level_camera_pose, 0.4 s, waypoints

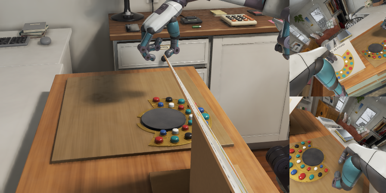R 36 340 986, 0 100 0, -88 0 -47, 18, tips 24 31 133, 25 85 135, 9 54 93. L 283 158 525, 0 100 0, 99 0 13, 119, tips 21 14 152, 30 -130 154, 6 -130 154. Base. Camera 479, -1 43 90, 100 2 0
R509585496500600500412500453018t500500500i500500500m500500500 L571539381500600500599500513119t500500500i500500500m500500500 B500500500

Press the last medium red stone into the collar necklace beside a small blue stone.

done
